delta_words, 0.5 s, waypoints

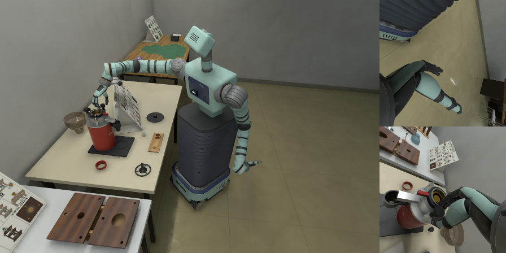R -465 639 979, 0 100 0, -65 0 -76, 34, tips 13 16 105, 18 62 106, 3 63 105. L 528 1051 953, 97 -7 22, 7 -82 -57, 81, tips 13 10 103, 18 -89 104, 3 -90 105. Base. Camera 1633, 3 62 79, 100 -5 0

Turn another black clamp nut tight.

R right 0 tipaway 0 close 30t503534489i499473493m501483497 L right 0 tipaway 0 B500500500
